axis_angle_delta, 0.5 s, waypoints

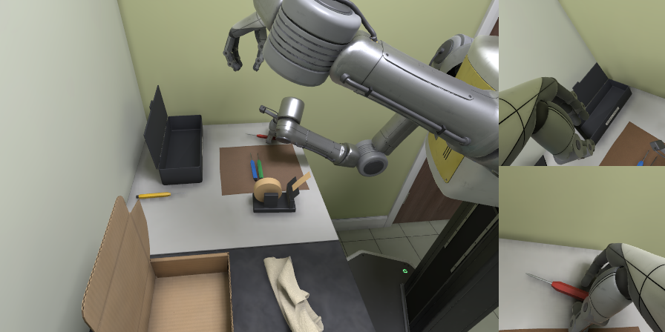R 595 -266 804, 34 3 -94, 0 -100 -3, 16, tips 16 28 122, 18 73 123, 7 47 80, -11 44 71. L 633 -83 1160, 0 0 -100, -100 0 0, 32, tips 15 -27 134, 25 -75 135, 6 -75 135, -11 -75 131. Base. Camera 420 674 1464, 20 -74 -65, -96 -27 1

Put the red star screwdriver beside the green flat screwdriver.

right position: 0.0 0.1 -0.1; rotation: 0.80 0.56 0.19 0.2; gripper: 0.7; thumb: 0.1 0.8 0.0; index: 0.0 -0.6 0.1; middle: 0.0 0.0 0.0; ring: 0.0 0.0 -0.1
left position: 0.0 0.0 0.0; rotation: -0.91 0.42 -0.01 0.1; thumb: 0.0 0.1 0.0; index: 0.0 0.0 0.0; middle: 0.0 0.0 0.0; ring: 0.0 0.0 0.0
base: 0.0 0.0 0.0
